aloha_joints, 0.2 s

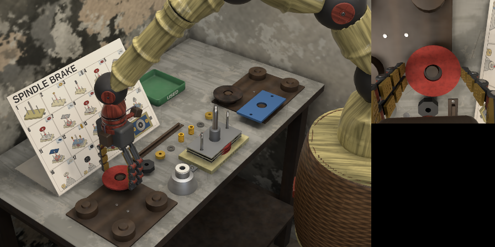R joints -9 34 32 74 0 40 -57, 673 102 42, -1 0 -100, 91 -41 0, 98. Torso joints 263. Base. Camera 223 1225 1072, 19 -79 -58, -97 -22 -1
[-0.157, 0.596, 0.555, 1.286, -0.003, 0.704, -0.987, 0.74, 0.263, 0.000, 0.000, 0.000]

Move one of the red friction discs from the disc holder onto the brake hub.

[-0.152, 0.558, 0.553, 1.312, -0.003, 0.716, -0.991, 0.62, 0.263, 0.000, 0.000, 0.000]
